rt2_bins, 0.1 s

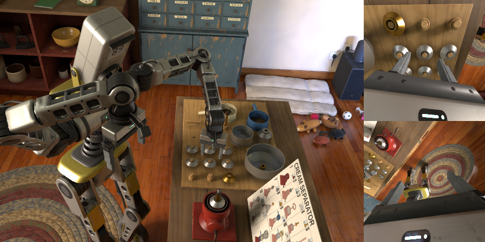R 354 -192 1330, 0 0 -100, 0 -100 0, 110. L 345 335 876, 0 0 -100, -94 -34 0, 68. Base. Camera 840 -676 2036, -41 63 -66, 82 57 4

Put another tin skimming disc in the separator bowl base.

0 128 128 128 128 128 128 0 127 130 122 128 128 128 98 128 128 128
